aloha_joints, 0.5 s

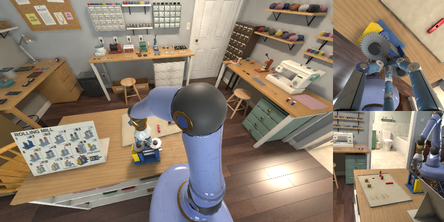R joints -28 12 7 121 -3 48 111, 360 200 190, -1 -2 -100, 26 -97 2, 10, tips 0 -11 146, 11 6 146, -12 7 146. Torso joints 578. Base. Camera 19 137 784, 69 -12 -72, -17 -98 0
[-0.489, 0.218, 0.117, 2.120, -0.050, 0.830, 1.944, 0.07, 0.000, -0.011, 0.146, 0.011, 0.006, 0.146, -0.012, 0.007, 0.146, 0.578, 0.000, 0.000, 0.000]

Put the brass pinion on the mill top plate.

[-0.491, 0.250, 0.115, 2.137, -0.053, 0.782, 1.948, 0.04, 0.000, 0.007, 0.135, -0.011, -0.006, 0.130, 0.011, -0.008, 0.130, 0.578, 0.000, 0.000, 0.000]
